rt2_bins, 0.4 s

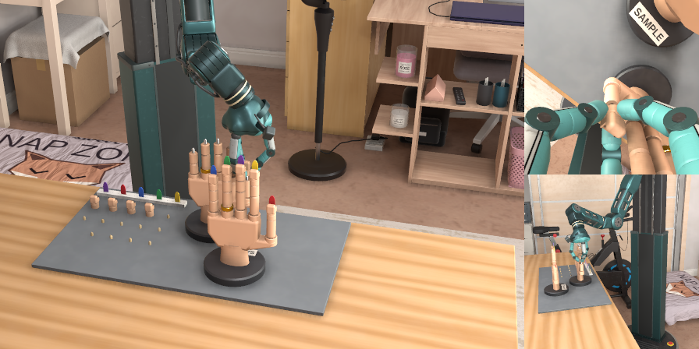R 511 -123 1017, 0 0 -100, -51 -86 0, 11, tips 0 -13 151, 13 7 151, -12 7 151. Base. Camera 1778 -823 1792, -76 44 -48, 50 87 1

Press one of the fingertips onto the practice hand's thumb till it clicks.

0 127 128 114 128 128 128 255 128 129 128 127 127 127 129 128 128 128 128 128
